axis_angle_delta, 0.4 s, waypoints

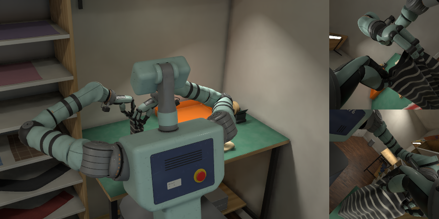R 341 -38 290, 0 21 -98, 0 98 21, 0, tips 12 42 103, 17 52 106, 4 53 104. L 432 -38 299, -1 -37 -93, 1 93 -37, 0, tips 13 -26 104, 17 -38 104, 3 -37 104. Base. Camera -853 535 1013, 78 -44 -44, -48 -88 2

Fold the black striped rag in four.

right position: 0.0 0.0 0.0; thumb: 0.2 1.2 -0.6; index: 0.0 -1.2 -0.4; middle: 0.0 -0.1 -0.1
left position: 0.0 0.0 0.0; thumb: 0.1 -1.6 -0.5; index: -0.1 1.0 -0.5; middle: 0.1 0.4 -0.3
base: 0.0 0.0 0.0
